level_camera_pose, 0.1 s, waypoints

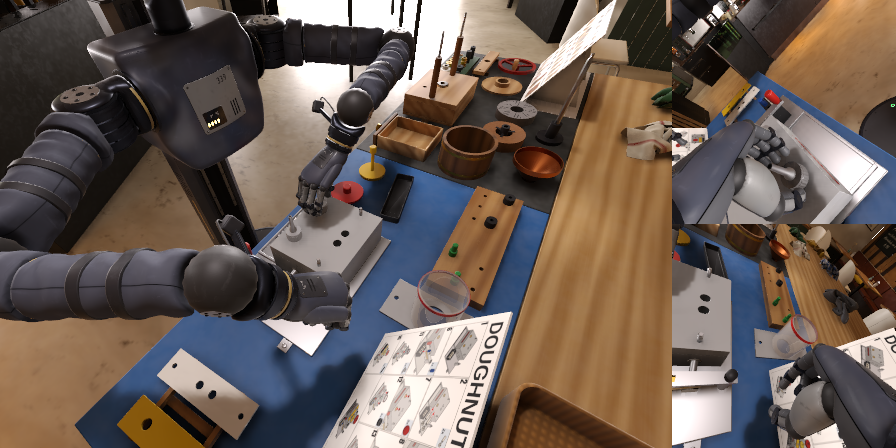R -44 472 225, -1 100 0, 93 1 38, 12, tips 15 28 124, 15 66 125, 6 44 74, -10 40 66, -22 39 59. L -67 512 532, 0 100 0, 76 0 66, 44, tips 19 -17 124, 21 -77 125, 2 -75 125, -13 -76 122, -28 -78 110. Base. Camera 625, -4 75 66, 100 5 0
R489618306499600500593501538012t500500500i500500500m500500500r500500500l500500500 L483628383500600500576500566044t500500500i500500500m500500500r500500500l500500500 B500500500

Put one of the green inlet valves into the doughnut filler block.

R508620320500600500597500526012t500499500i500501500r500500499l501499500 L483619383500600500574500567043t498500500i500502500m501500500
